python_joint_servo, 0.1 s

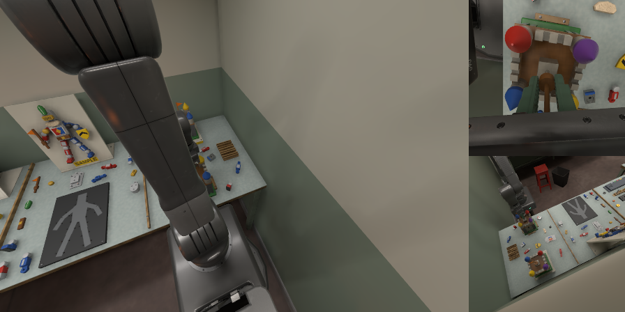R joints -8 17 123 -1 39 84, 340 -26 181, 0 -1 -100, 97 25 0, 21. Torso joints 487. Base. Camera -99 -30 744, 58 -25 -77, -39 -92 0
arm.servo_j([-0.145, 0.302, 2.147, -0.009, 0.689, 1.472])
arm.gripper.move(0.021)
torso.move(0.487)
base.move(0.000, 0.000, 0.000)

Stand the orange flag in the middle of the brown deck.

arm.servo_j([-0.145, 0.314, 2.150, -0.010, 0.675, 1.472])
arm.gripper.move(0.010)
